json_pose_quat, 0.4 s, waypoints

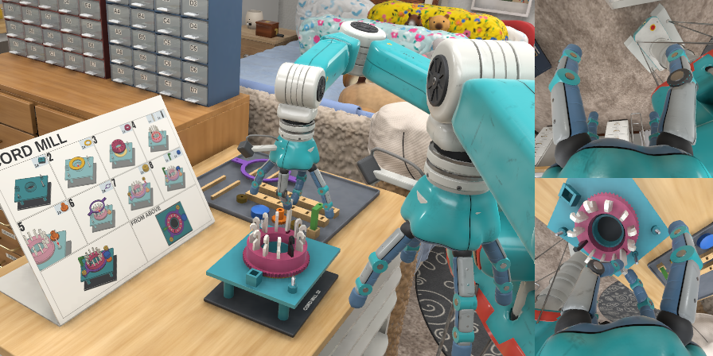R 373 -294 900, 0 1 -100, -57 -82 -1, 7, tips 0 -10 123, 75 0 122, 0 10 123, -76 0 122. L 304 160 1045, 0 0 -100, 0 -100 0, 126, tips 0 73 123, 73 0 123, 0 -73 123, -73 0 123. Base. Camera 520 581 1380, -10 -89 -44, -99 9 5
{"right": {"position": [0.373, -0.294, 0.900], "rotation": [0.005, -0.954, 0.299, 0.000], "gripper": 0.007, "thumb": [0.000, -0.010, 0.123], "index": [0.075, 0.000, 0.122], "middle": [0.000, 0.010, 0.123], "ring": [-0.076, 0.000, 0.122]}, "left": {"position": [0.304, 0.160, 1.045], "rotation": [0.000, -1.000, 0.000, 0.001], "gripper": 0.126, "thumb": [0.000, 0.073, 0.123], "index": [0.073, 0.000, 0.123], "middle": [0.000, -0.073, 0.123], "ring": [-0.073, 0.000, 0.123]}, "base": [0.000, 0.000, 0.000]}

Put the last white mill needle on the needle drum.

{"right": {"position": [0.373, -0.295, 0.894], "rotation": [-0.017, -0.956, 0.293, 0.009], "gripper": 0.000, "thumb": [0.000, 0.001, 0.117], "index": [0.076, 0.000, 0.122], "middle": [0.000, -0.004, 0.114], "ring": [-0.075, 0.000, 0.122]}}
